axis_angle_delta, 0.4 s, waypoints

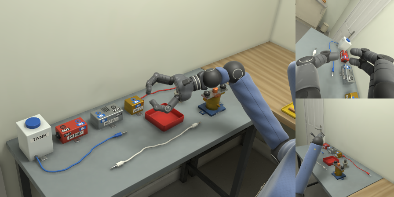R 735 -164 230, 45 87 -20, 76 -26 60, 25, tips 0 -25 159, 15 23 160, -15 23 160. Base. Camera -104 751 1072, 56 -61 -56, -70 -71 6

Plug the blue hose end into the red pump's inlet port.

position: 1.3 1.5 -2.2; rotation: -0.63 -0.34 0.70 26.6; gripper: 2.5; thumb: 0.0 0.0 0.0; index: 0.0 0.0 0.0; middle: 0.0 0.0 0.0
base: 0.0 0.0 0.0
